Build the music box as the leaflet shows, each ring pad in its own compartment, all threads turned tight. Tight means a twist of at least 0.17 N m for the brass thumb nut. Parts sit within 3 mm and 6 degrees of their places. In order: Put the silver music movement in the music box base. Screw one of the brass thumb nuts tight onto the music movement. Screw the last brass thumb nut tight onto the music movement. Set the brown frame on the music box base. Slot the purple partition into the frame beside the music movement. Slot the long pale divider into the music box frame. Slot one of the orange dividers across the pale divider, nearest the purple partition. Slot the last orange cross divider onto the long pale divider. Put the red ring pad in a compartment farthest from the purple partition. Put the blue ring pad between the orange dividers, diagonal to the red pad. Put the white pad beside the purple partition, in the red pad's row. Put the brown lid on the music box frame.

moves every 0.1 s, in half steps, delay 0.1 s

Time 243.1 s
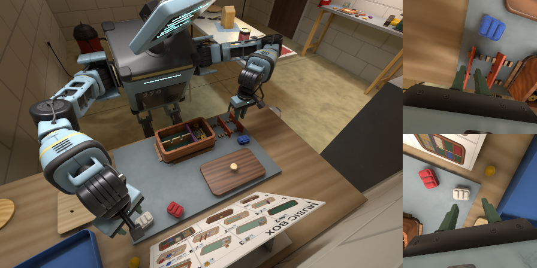C550 R454643288500600500450500413053e399596342 L550654407499600500411499454022e587597474

L502532495
L501536497
L502534499
L500526500
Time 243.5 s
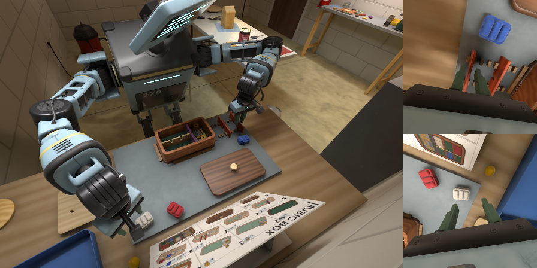C550 R454643288500600500450500413053e399596342 L550661406499600500411500454022e587599473

L500516500
hold
hold
hold
